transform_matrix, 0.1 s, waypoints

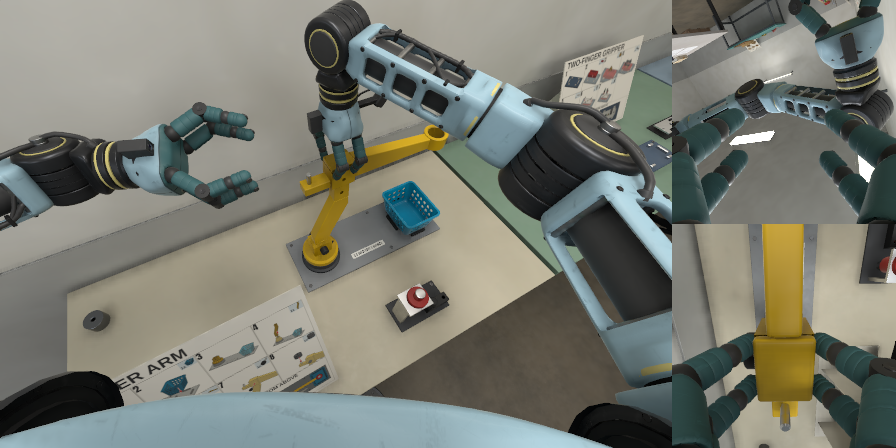R 526 21 365, 1 -1 -100, -86 -50 0, 36, tips 18 -26 130, 19 26 130, -19 26 130, -19 -25 130. L 393 142 503, 18 -98 0, 91 17 38, 58, tips 19 37 130, 19 -37 131, -19 -37 131, -19 37 131. Base. Head 3 57. Camera 125 6 763, 54 3 -84, 5 -100 0
right matrix: 0.505 -0.863 0.005 0.526 -0.863 -0.505 -0.014 0.021 0.015 0.003 -1.000 0.365; gripper: 0.036; thumb: 0.018 -0.026 0.130; index: 0.019 0.026 0.130; middle: -0.019 0.026 0.130; ring: -0.019 -0.025 0.130
left matrix: 0.376 0.909 0.178 0.393 0.066 0.166 -0.984 0.142 -0.924 0.382 0.003 0.503; gripper: 0.058; thumb: 0.019 0.037 0.130; index: 0.019 -0.037 0.131; middle: -0.019 -0.037 0.131; ring: -0.019 0.037 0.131
base: 0.000 0.000 0.000
head: 0.053 0.994

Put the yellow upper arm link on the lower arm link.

right matrix: 0.504 -0.863 0.010 0.526 -0.863 -0.504 -0.020 0.020 0.022 0.002 -1.000 0.358; gripper: 0.021; thumb: 0.018 -0.005 0.123; index: 0.019 -0.006 0.116; middle: -0.019 -0.006 0.116; ring: -0.019 0.006 0.117
left matrix: 0.376 0.910 0.178 0.393 0.072 0.163 -0.984 0.142 -0.924 0.382 -0.004 0.503; gripper: 0.059; index: 0.019 -0.038 0.131; middle: -0.019 -0.038 0.131; ring: -0.019 0.038 0.131
base: 0.000 0.001 -0.001
head: 0.057 0.988
